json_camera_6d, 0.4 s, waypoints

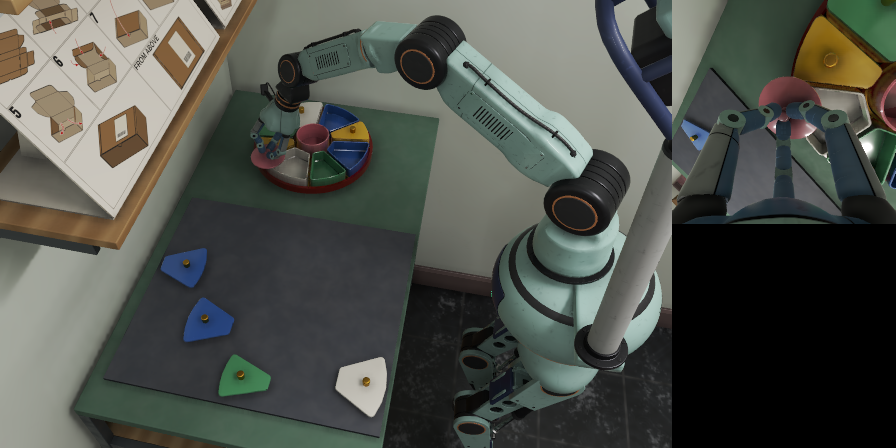R -167 -182 1558, -35 61 71, 93 20 30, 9, tips 0 -12 146, 11 5 145, -12 6 145. Base. Camera 1177, 0 -64 -77
{"arm": {"position": [-0.167, -0.182, 1.558], "rotation": [-0.042, -0.764, 0.644, 0.934, 0.198, 0.296], "gripper": 0.009, "thumb": [0.000, -0.012, 0.146], "index": [0.011, 0.005, 0.145], "middle": [-0.012, 0.006, 0.145]}, "base": [0.000, 0.000, 0.000]}

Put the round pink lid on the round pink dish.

{"arm": {"position": [-0.085, -0.248, 1.601], "rotation": [-0.063, -0.762, 0.645, 0.936, 0.180, 0.303], "gripper": 0.000, "thumb": [0.000, 0.002, 0.139], "index": [-0.006, -0.004, 0.135], "middle": [0.006, -0.004, 0.135]}, "base": [0.000, 0.000, 0.000]}
